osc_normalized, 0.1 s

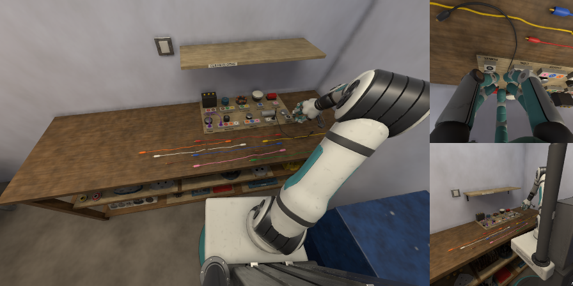R 615 -316 141, 47 11 -88, 51 78 37, 22, tips 0 -19 147, 19 -6 146, 11 15 146, -11 15 146, -19 -6 147. Base. Camera 15 183 724, 58 -2 -81, -3 -100 0

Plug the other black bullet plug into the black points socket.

[-0.005, -0.046, -0.008, -0.051, 0.013, 0.104, 0.72, 0.000, 0.000, 0.000, 0.000, 0.000, 0.000, 0.000, 0.000, 0.000, 0.000, 0.000, 0.000, 0.000, 0.000, 0.000, 0.000, 0.000, 0.000]
